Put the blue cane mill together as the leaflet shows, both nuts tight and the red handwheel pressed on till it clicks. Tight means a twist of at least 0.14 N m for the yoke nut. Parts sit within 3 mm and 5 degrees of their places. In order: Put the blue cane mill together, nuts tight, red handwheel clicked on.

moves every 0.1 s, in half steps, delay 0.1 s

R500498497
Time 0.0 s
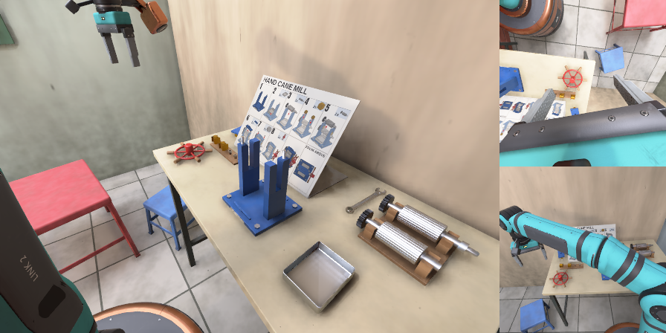C533 R407531433500600500419500559110

E507510
E525535
E549569
E572600
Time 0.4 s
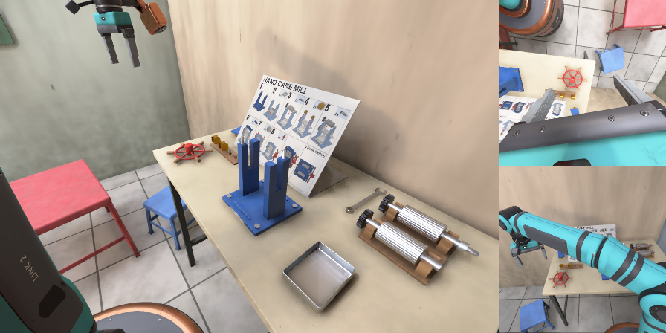C533 R407531433500600500419500559110

E585619
E585619
E572601
E548568
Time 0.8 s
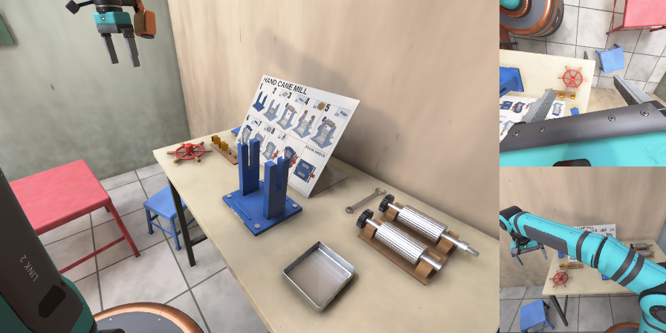C533 R407531433500600500419500559110

hold
hold
hold
hold
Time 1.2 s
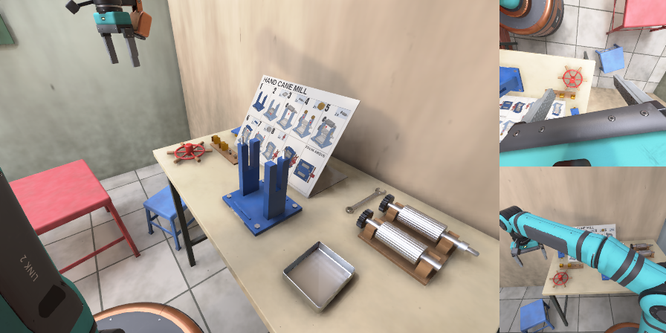C533 R407531433500600500419500559110

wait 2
R511502485
R523510471502502499500
R546524444503504498500
R566538425504504495500
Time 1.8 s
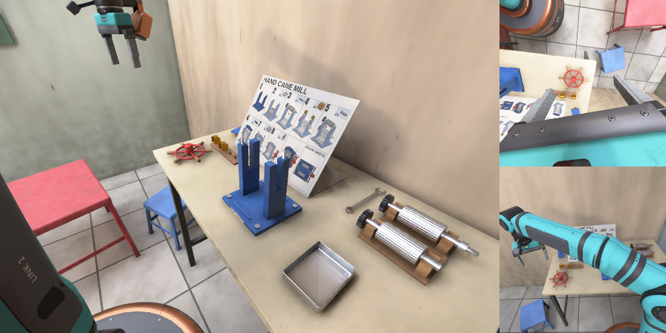C533 R411533429501600500420500559110

R581546408505504494500
R588550401505504494500
R589550399505506494500
R590552398505506494500
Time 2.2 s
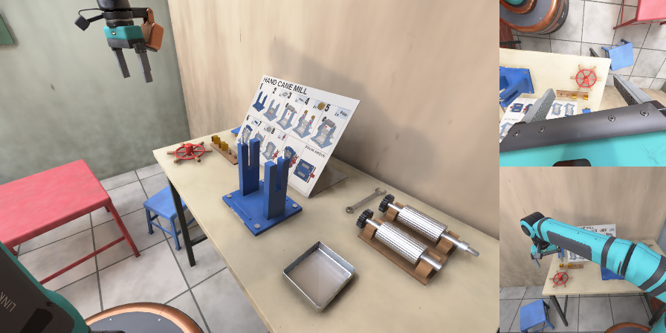C533 R424541414503600503421501561110

R589552400505506493500
R589552397505506493500
R590552398506506492500
R589552397506506492500
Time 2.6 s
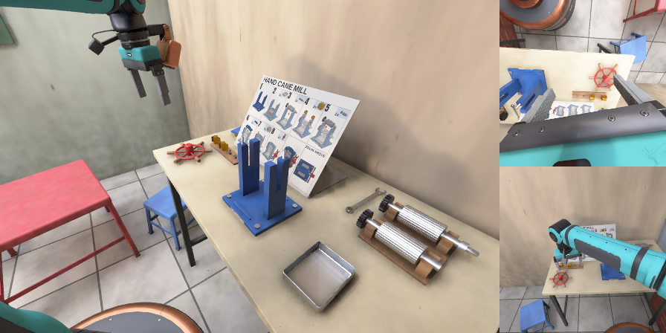C533 R443552394507600506424501565110

R589550398506504492500
R589552399505504493500
R590552400505506493500
R590552399505506493500
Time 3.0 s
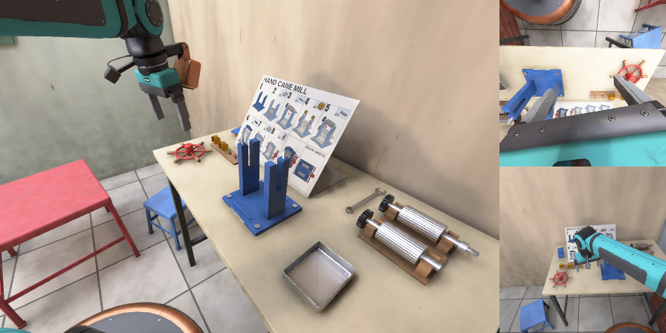C533 R457561378510599510425501567110

R590550400505506493500
R590550400505506493500
R588550401504506493500
R587550403506506492500
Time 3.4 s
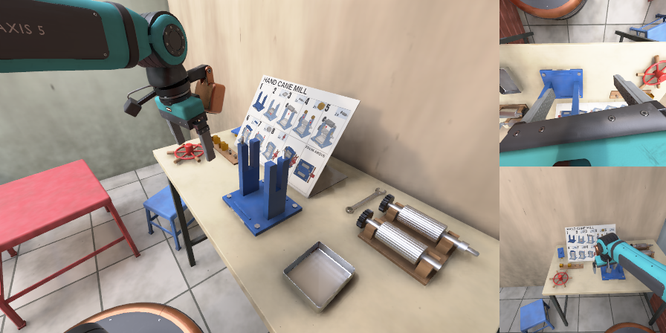C533 R473571361513598513428501570110

R583548405506506492500
R582548407504506493500
R582548409504504493500
R584548408504504493500
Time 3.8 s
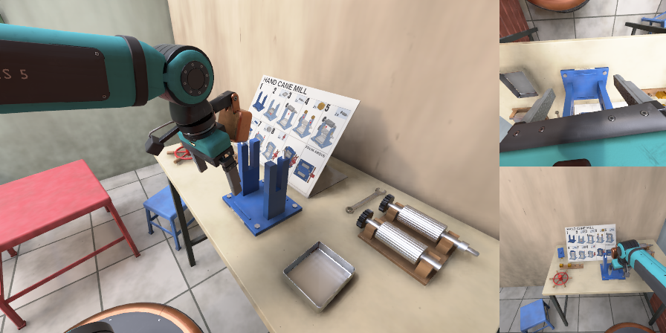C533 R488580344517597516431500572110

R583546408504504493500
R583546407503506494500
R583548408503506494500
R586550407504506493500
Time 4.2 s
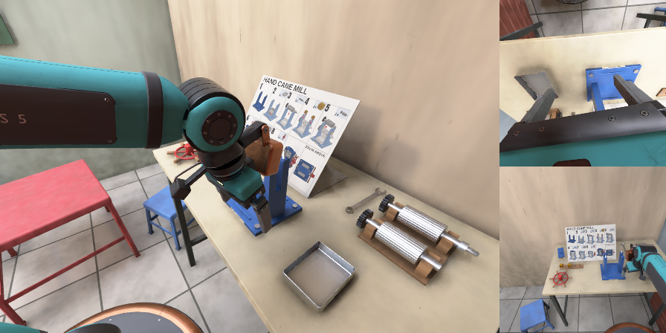C533 R505590325521596519433500574110

R586550405504506493500
R585548405504506493500
R578544411504506495500
R562534432
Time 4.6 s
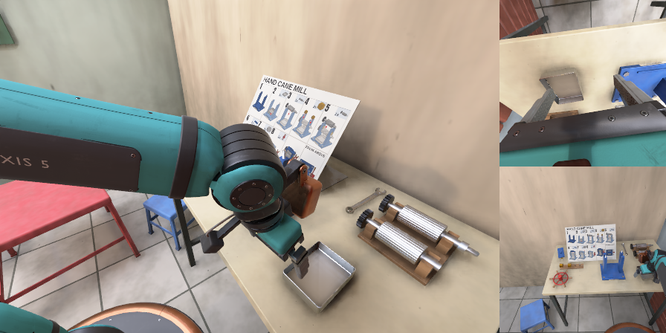C533 R519599309525594522435499576110

R542522454500502497500
R522508477
hold
hold
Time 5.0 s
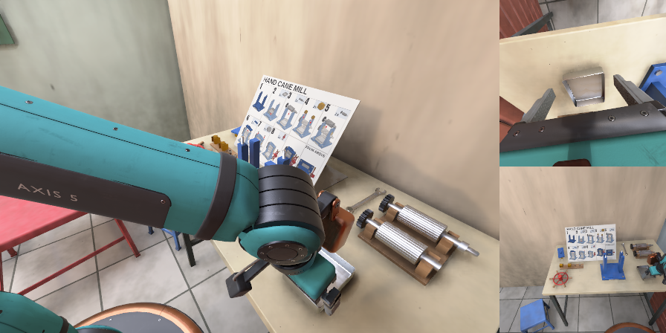C533 R525602303526594522436500577110

hold
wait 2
R498496499
hold
hold
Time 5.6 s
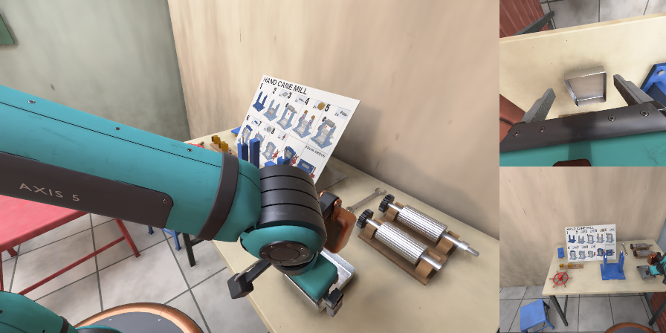C533 R525602303526594521436500577110

hold
R499506502503502500500
R499516504
R501530508501504498500
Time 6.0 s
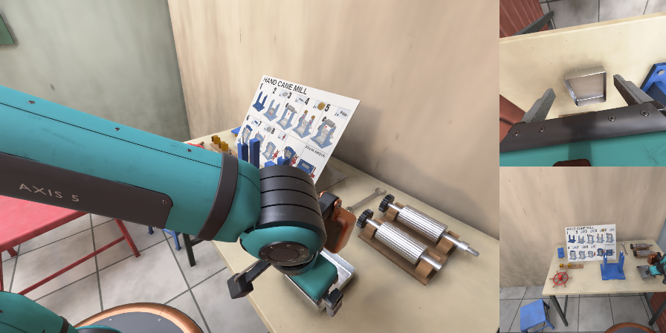C533 R525604304526594522437499577110

R501540511
R504544511500502500500
R505540509
R508530506
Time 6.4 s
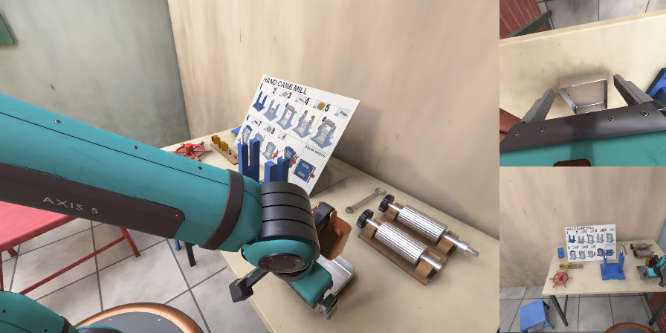C533 R526611305526594522438500578110

R505518504
hold
hold
hold
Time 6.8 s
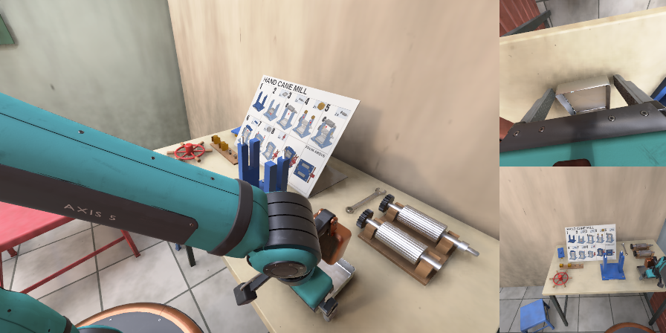C533 R527613306527594522438499578110

R498498499500502500460
R498498499500502500460
R498498499500500500460
R498498499500500500490
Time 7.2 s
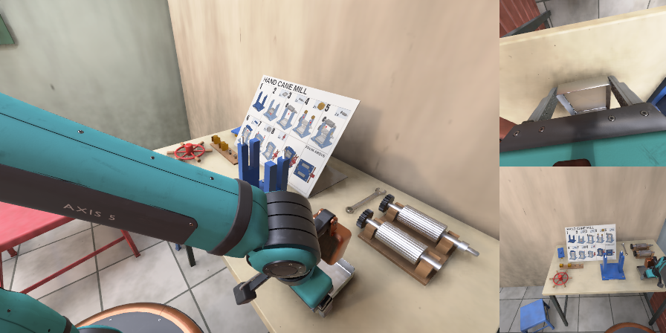C533 R527613306527594522438499579092

R498494499500500500490
R498484499500500500490
R500468500
R500452500
R498446499
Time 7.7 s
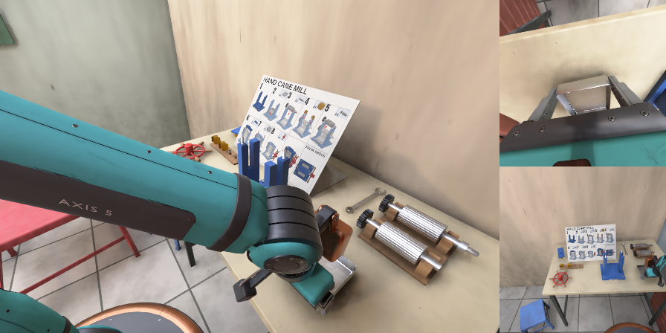C533 R527609306526594521438500578092

R498454499
R498470499
hold
hold
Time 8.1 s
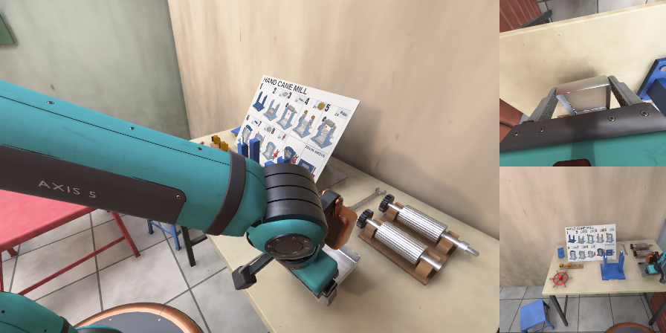C533 R527603306526594521438499578092

hold
R494484508
R488466519
R479434537
R471408553501502498500
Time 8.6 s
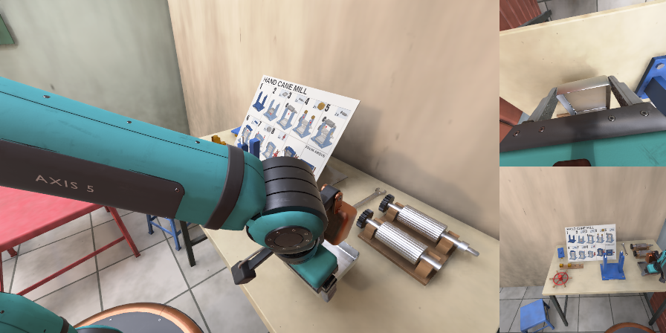C533 R526600308526594521438500579092

R465388567
R462380572
R462378572502502501500
R462378572502504501500
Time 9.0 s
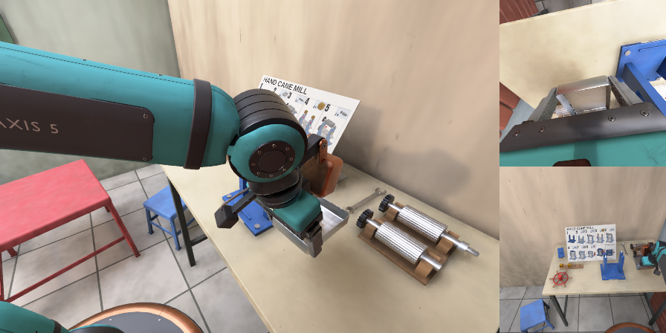C533 R520580320527594521439500579092

R460382575
R457392580
R452418591502502501500
R446448604502504501500
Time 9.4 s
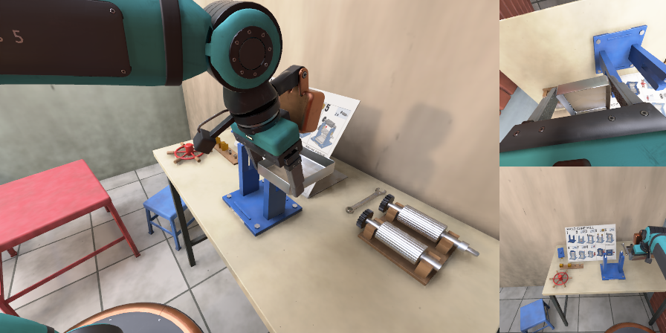C533 R511558336528594520441500581092

R442488613
R443518614504504501500
R453538597
R467542572
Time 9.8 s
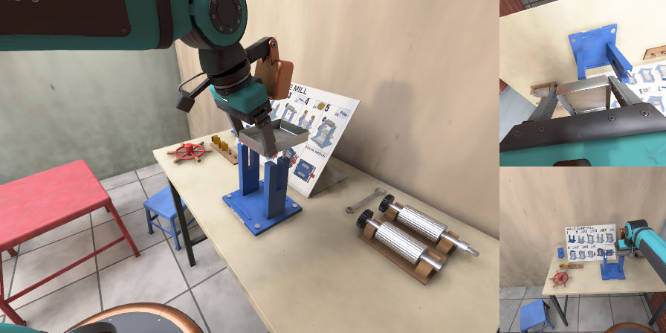C533 R502558354528594520443500582092

R482528541502500501500
R493514517
R498502503
hold
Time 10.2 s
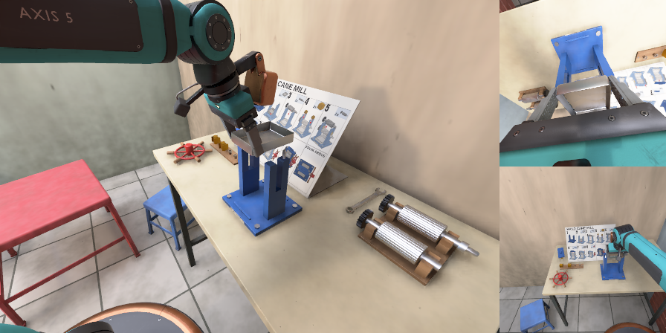C533 R499563361528594520443499582092

hold
R498504499
R498510499
R498526499
R498542499
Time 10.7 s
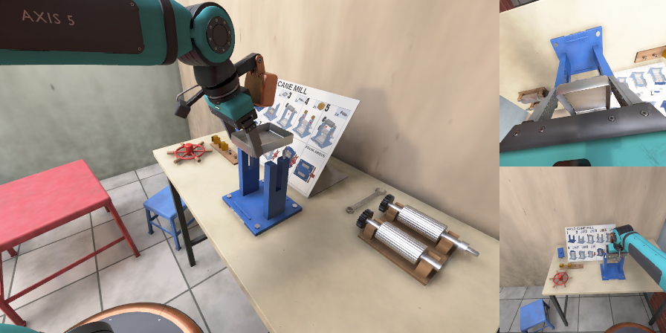C533 R499565361528594520443499582092

R498564499
R498582499
R499594497
R499600497
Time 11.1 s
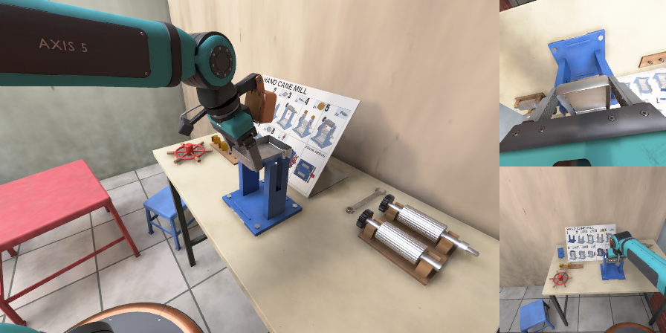C533 R499579361527594520443499582092

R499602497
R497600498
R497596498
R497586498
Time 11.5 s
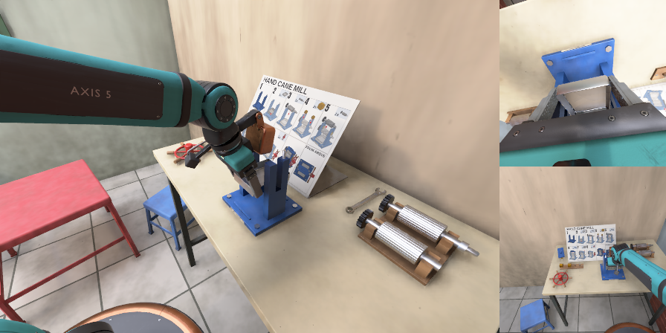C533 R499596361527594520443499582092

R498566499
R498542499
R498518499
hold
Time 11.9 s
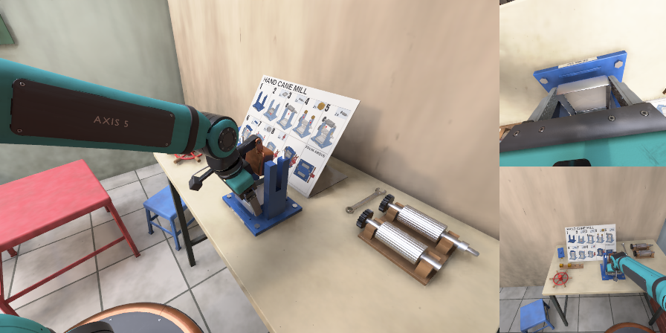C533 R499608361528594520443499582092

hold
hold
R498500499
hold
R498504499501502498500
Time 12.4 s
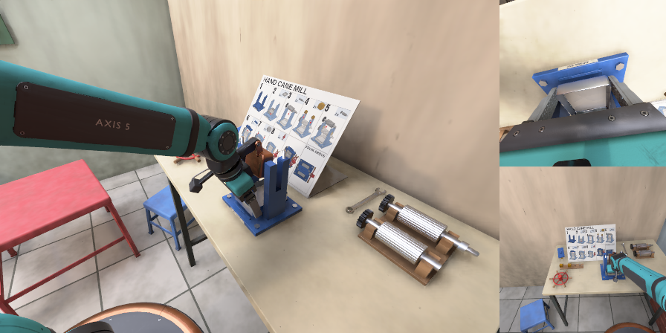C533 R499608361528594520443499582092

R501506498
R499508497
R501508498
R498506499
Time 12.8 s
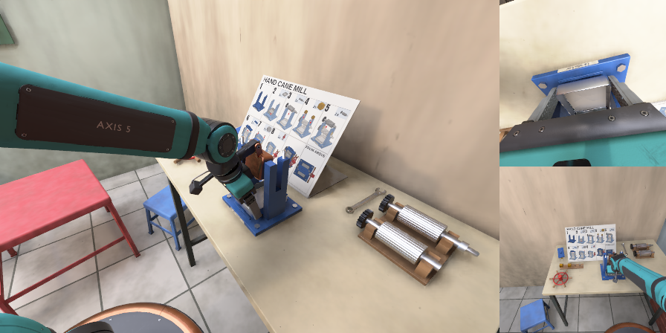C533 R499610361528594520444499583092

hold
hold
R500500500500500500512
hold
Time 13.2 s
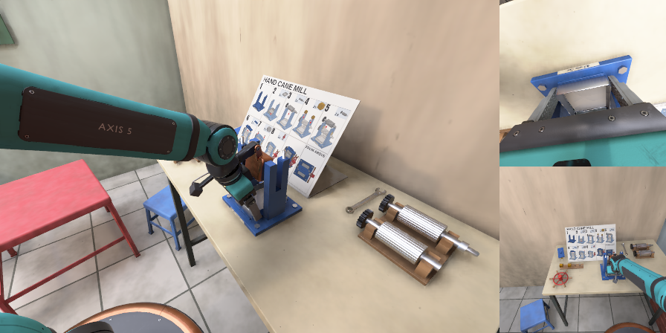C533 R499610361528594520444499583095

hold
hold
R498496499
R498484499
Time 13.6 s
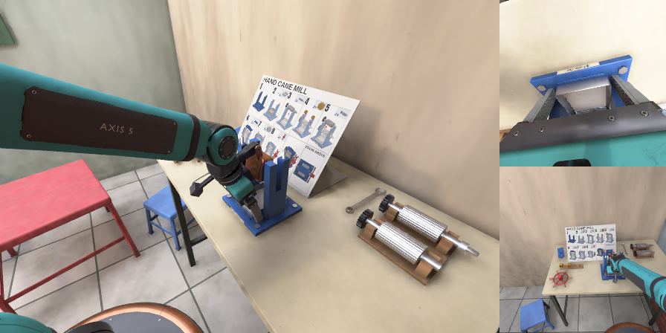C533 R499611361528594520444499583104

R498468499
R498440499
R499418497
R501398496
